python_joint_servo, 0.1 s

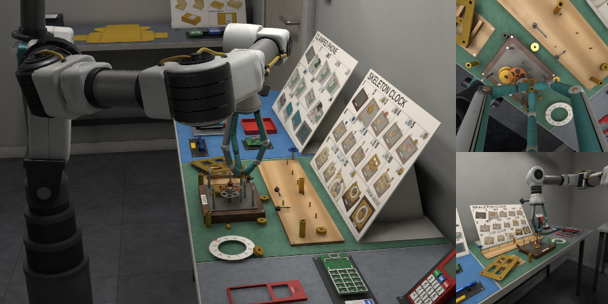R joints 110 52 -98 115 -81 90 -36, 449 -164 108, -1 -1 -100, 14 -99 1, 8, tips 0 -11 199, 10 5 199, -9 5 199. Torso joints 261. Camera 178 -1413 683, 17 91 -38, 98 -19 -1
arm.servo_j([1.927, 0.909, -1.717, 1.999, -1.421, 1.565, -0.635])
arm.gripper.move(0.008)
arm.move_thumb(0.000, -0.011, 0.199)
arm.move_index(0.010, 0.005, 0.199)
arm.move_middle(-0.009, 0.005, 0.199)
torso.move(0.261)

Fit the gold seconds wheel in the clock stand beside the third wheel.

arm.servo_j([1.925, 0.908, -1.718, 2.002, -1.423, 1.563, -0.632])
arm.gripper.move(0.000)
arm.move_thumb(0.000, -0.009, 0.198)
arm.move_index(0.006, 0.002, 0.197)
arm.move_middle(-0.006, 0.003, 0.198)
